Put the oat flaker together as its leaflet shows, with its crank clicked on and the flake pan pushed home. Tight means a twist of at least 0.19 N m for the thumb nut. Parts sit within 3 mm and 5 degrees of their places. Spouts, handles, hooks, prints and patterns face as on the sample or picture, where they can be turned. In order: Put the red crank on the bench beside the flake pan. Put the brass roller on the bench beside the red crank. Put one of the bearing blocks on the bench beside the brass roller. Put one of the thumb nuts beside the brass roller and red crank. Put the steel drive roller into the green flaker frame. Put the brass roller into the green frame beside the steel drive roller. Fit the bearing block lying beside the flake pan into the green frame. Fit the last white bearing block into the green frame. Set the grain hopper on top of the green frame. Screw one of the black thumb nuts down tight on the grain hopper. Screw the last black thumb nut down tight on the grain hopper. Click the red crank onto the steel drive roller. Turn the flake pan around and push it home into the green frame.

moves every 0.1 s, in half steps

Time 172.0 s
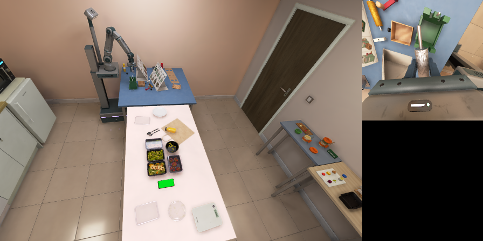C545 R362795772501600500418501442030e301677794

R500526434500536500500
R502526434500538500500
R502526438500536500500
R500534448498530500500
R499542462498522500500
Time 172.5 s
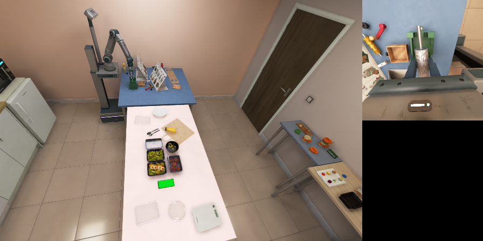C545 R362803754500600500404500473030e312681790

R499540478500512500500
R500532492
R500518498
hold
hold
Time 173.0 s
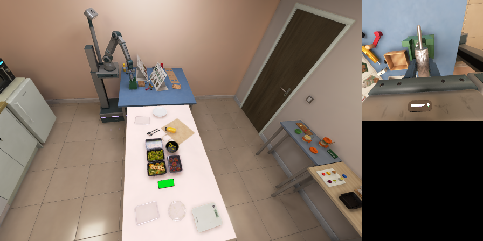C545 R362811751500600500402500478030e319685788

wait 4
R498500500
R496504502500502500500
R496508502
R496510502
R496510500500502500500
